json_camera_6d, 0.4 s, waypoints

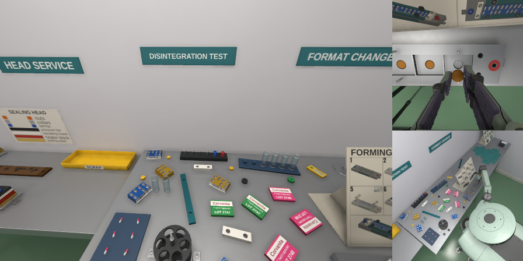R 661 313 331, 0 87 49, 100 3 -5, 23. Base. Camera 540, 0 -87 -49
{"arm": {"position": [0.661, 0.313, 0.331], "rotation": [0.062, -0.492, 0.869, 0.998, 0.032, -0.054], "gripper": 0.023}, "base": [0.000, 0.000, 0.000]}

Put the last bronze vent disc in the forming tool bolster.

{"arm": {"position": [0.664, 0.352, 0.356], "rotation": [0.062, -0.491, 0.869, 0.998, 0.033, -0.053], "gripper": 0.021}, "base": [0.000, 0.000, 0.000]}
